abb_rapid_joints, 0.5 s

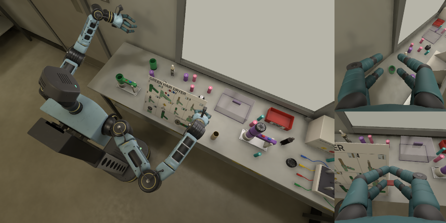R joints 90 124 -84 114 -75 49 -108, 395 -551 1069, 73 4 -68, 6 -100 1, 0, tips 19 -8 126, 19 4 125, -19 14 130, -19 -14 130. L joints 81 18 -33 66 -115 81 -102, 680 82 1230, 56 -56 -60, -71 -71 0, 30, tips 19 23 131, 19 -23 131, -19 -23 131, -19 23 131. Torso joints 700. Base. Camera -41 -573 1997, 35 21 -91, 47 -88 -2
T_ROB_R: MoveAbsJ [89.8,124.4,-84.1,114.2,-74.6,49.5,-108.2], vmax, fine, tool0;
T_ROB_R: g_MoveTo 0.0;
T_ROB_R: Set_thumb [18.6,-7.9,126.5];
T_ROB_R: Set_index [18.6,4.4,124.7];
T_ROB_R: Set_middle [-18.6,14.5,130.5];
T_ROB_R: Set_ring [-18.6,-13.6,130.1];
T_ROB_L: MoveAbsJ [81.4,17.5,-33.4,66.1,-115.1,80.7,-102.0], vmax, fine, tool0;
T_ROB_L: g_MoveTo 29.7;
T_ROB_L: Set_thumb [18.6,22.6,131.2];
T_ROB_L: Set_index [18.6,-23.2,130.8];
T_ROB_L: Set_middle [-18.6,-23.2,130.8];
T_ROB_L: Set_ring [-18.6,23.2,130.8];
Set_torso [700.1];
Set_base [0.0,0.0,0.0];

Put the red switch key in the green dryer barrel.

T_ROB_R: MoveAbsJ [85.7,124.8,-70.9,137.9,-86.9,52.8,-76.2], vmax, fine, tool0;
T_ROB_R: Set_thumb [18.6,-3.8,123.6];
T_ROB_R: Set_index [18.6,-2.5,119.2];
T_ROB_R: Set_middle [-18.6,-10.9,117.3];
T_ROB_R: Set_ring [-18.6,11.0,117.0];
T_ROB_L: MoveAbsJ [81.4,17.4,-33.4,66.0,-115.1,80.7,-102.1], vmax, fine, tool0;
T_ROB_L: Set_thumb [18.6,22.8,131.2];
T_ROB_L: Set_index [18.6,-23.8,131.0];
T_ROB_L: Set_middle [-18.6,-23.8,131.0];
T_ROB_L: Set_ring [-18.6,23.8,131.0];
Set_base [0.0,-0.1,0.0];
